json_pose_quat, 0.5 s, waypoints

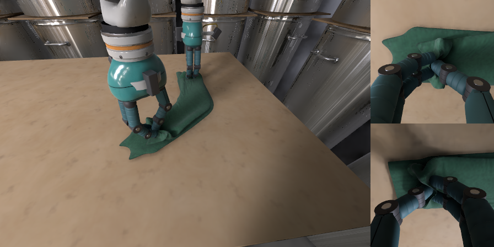R 494 -372 825, 0 0 -100, -85 53 1, 0, tips 0 -7 145, 12 4 147, -12 4 147. L 363 -135 825, 0 -1 -100, 2 -100 1, 0, tips 0 7 145, 12 -4 146, -12 -4 146. Base. Head -42 45. Camera 169 -54 1036, 53 -47 -71, -67 -74 0
{"right": {"position": [0.494, -0.372, 0.825], "rotation": [0.001, 0.483, -0.875, -0.003], "gripper": 0.000, "thumb": [0.000, -0.007, 0.145], "index": [0.012, 0.004, 0.147], "middle": [-0.012, 0.004, 0.147]}, "left": {"position": [0.363, -0.135, 0.825], "rotation": [0.004, 1.000, 0.012, 0.001], "gripper": 0.000, "thumb": [0.000, 0.007, 0.145], "index": [0.012, -0.004, 0.146], "middle": [-0.012, -0.004, 0.146]}, "base": [0.000, 0.000, 0.000], "head": [-0.731, 0.785]}

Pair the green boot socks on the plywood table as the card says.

{"right": {"position": [0.494, -0.371, 0.824], "rotation": [0.000, 0.483, -0.875, -0.003], "thumb": [0.000, 0.021, 0.127], "index": [0.012, -0.019, 0.134], "middle": [-0.012, -0.019, 0.133]}, "left": {"position": [0.363, -0.135, 0.824], "rotation": [0.003, 1.000, 0.012, 0.002], "thumb": [0.000, -0.021, 0.127], "index": [0.012, 0.018, 0.134], "middle": [-0.012, 0.019, 0.134]}, "head": [-0.728, 0.785]}
